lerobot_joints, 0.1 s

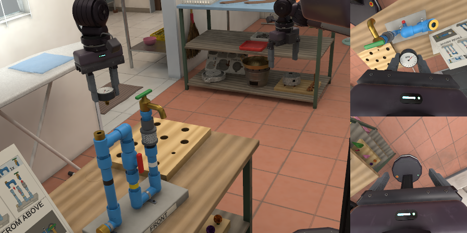R joints -4 3 -29 113 0 -108 29, 371 -57 1014, 0 0 -100, 0 -100 0, 110. L joints 39 116 -67 76 -71 26 60, 189 724 1172, 0 0 -100, -3 100 0, 46. Torso joints 931. Base. Camera -760 1041 1588, 79 -42 -45, -51 -86 -8
{"right_j1.pos": -4.4, "right_j2.pos": 2.5, "right_j3.pos": -28.9, "right_j4.pos": 113.2, "right_j5.pos": 0.3, "right_j6.pos": -108.1, "right_j7.pos": 28.6, "right_grip.pos": 100, "left_j1.pos": 38.7, "left_j2.pos": 116.1, "left_j3.pos": -66.6, "left_j4.pos": 75.5, "left_j5.pos": -70.7, "left_j6.pos": 25.5, "left_j7.pos": 60.0, "left_grip.pos": 42, "t1.pos": 931.0, "forward.pos": 0.0, "left.pos": 0.0, "turn_left.pos": 0.0}

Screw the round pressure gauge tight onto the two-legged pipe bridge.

{"right_j1.pos": -4.4, "right_j2.pos": 2.5, "right_j3.pos": -28.9, "right_j4.pos": 113.1, "right_j5.pos": 0.3, "right_j6.pos": -108.0, "right_j7.pos": 28.7, "right_grip.pos": 100, "left_j1.pos": 33.4, "left_j2.pos": 117.6, "left_j3.pos": -68.7, "left_j4.pos": 68.3, "left_j5.pos": -68.3, "left_j6.pos": 32.7, "left_j7.pos": 53.1, "left_grip.pos": 33, "t1.pos": 931.4, "forward.pos": 0.0, "left.pos": -0.1, "turn_left.pos": 0.0}
